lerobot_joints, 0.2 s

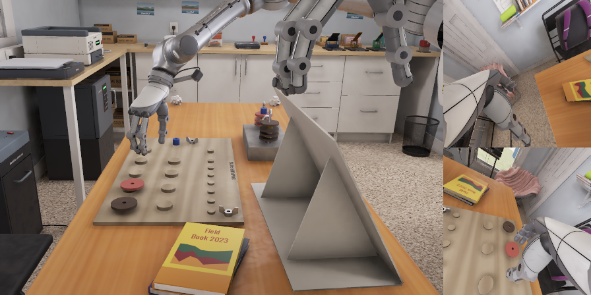R joints 88 61 -109 78 131 -27 -31, 752 -337 114, -2 0 -100, 74 68 -1, 65, tips 12 10 134, 25 91 136, 7 92 136, -10 43 71. L joints 62 65 -31 120 65 -98 57, 638 284 388, 0 0 -100, -100 0 0, 104, tips 9 10 133, 25 -112 135, 6 -113 135, -11 -113 131. Torso joints 653. Base. Camera 864 626 453, -27 -90 -34, -96 28 2
{"right_j1.pos": 88.2, "right_j2.pos": 60.7, "right_j3.pos": -109.2, "right_j4.pos": 77.8, "right_j5.pos": 130.7, "right_j6.pos": -27.1, "right_j7.pos": -31.3, "right_grip.pos": 63, "right_thumb_x.pos": 12.0, "right_thumb_y.pos": 10.4, "right_thumb_z.pos": 133.7, "right_index_x.pos": 25.3, "right_index_y.pos": 91.3, "right_index_z.pos": 135.9, "right_middle_x.pos": 6.8, "right_middle_y.pos": 91.8, "right_middle_z.pos": 135.6, "right_ring_x.pos": -10.4, "right_ring_y.pos": 43.4, "right_ring_z.pos": 71.1, "left_j1.pos": 61.8, "left_j2.pos": 64.8, "left_j3.pos": -30.7, "left_j4.pos": 120.0, "left_j5.pos": 65.3, "left_j6.pos": -98.0, "left_j7.pos": 57.3, "left_grip.pos": 100, "left_thumb_x.pos": 8.8, "left_thumb_y.pos": 10.0, "left_thumb_z.pos": 133.1, "left_index_x.pos": 24.9, "left_index_y.pos": -112.4, "left_index_z.pos": 134.8, "left_middle_x.pos": 6.5, "left_middle_y.pos": -112.6, "left_middle_z.pos": 135.3, "left_ring_x.pos": -11.3, "left_ring_y.pos": -113.3, "left_ring_z.pos": 131.3, "t1.pos": 653.4, "forward.pos": 0.0, "left.pos": 0.0, "turn_left.pos": 0.0}

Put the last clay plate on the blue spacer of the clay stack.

{"right_j1.pos": 85.9, "right_j2.pos": 53.2, "right_j3.pos": -108.8, "right_j4.pos": 67.9, "right_j5.pos": 129.4, "right_j6.pos": -25.7, "right_j7.pos": -26.1, "right_grip.pos": 62, "right_thumb_x.pos": 12.3, "right_thumb_y.pos": 10.8, "right_thumb_z.pos": 134.5, "right_index_x.pos": 25.3, "right_index_y.pos": 91.5, "right_index_z.pos": 135.9, "right_middle_x.pos": 6.8, "right_middle_y.pos": 91.5, "right_middle_z.pos": 135.6, "right_ring_x.pos": -10.5, "right_ring_y.pos": 43.8, "right_ring_z.pos": 70.8, "left_j1.pos": 61.8, "left_j2.pos": 64.8, "left_j3.pos": -30.7, "left_j4.pos": 120.1, "left_j5.pos": 65.4, "left_j6.pos": -98.1, "left_j7.pos": 57.3, "left_grip.pos": 100, "left_thumb_x.pos": 8.8, "left_thumb_y.pos": 10.0, "left_thumb_z.pos": 133.1, "left_index_x.pos": 24.9, "left_index_y.pos": -112.4, "left_index_z.pos": 134.9, "left_middle_x.pos": 6.5, "left_middle_y.pos": -112.6, "left_middle_z.pos": 135.3, "left_ring_x.pos": -11.3, "left_ring_y.pos": -113.3, "left_ring_z.pos": 131.3, "t1.pos": 653.3, "forward.pos": 0.0, "left.pos": 0.0, "turn_left.pos": 0.0}
